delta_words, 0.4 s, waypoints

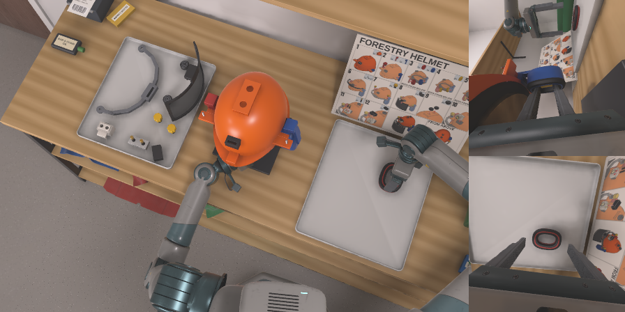R 400 1573 470, 0 100 0, 44 0 90, 111. L 53 1543 584, 89 -18 43, 21 98 -2, 35. Base. Camera 1657, -5 95 32, 100 6 0

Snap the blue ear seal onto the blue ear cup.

R right 1 near 1 tipaway 0 L left 4 down 6 away 1 tipaway 2 cw 1 tipleft 4 open 11 B500499499
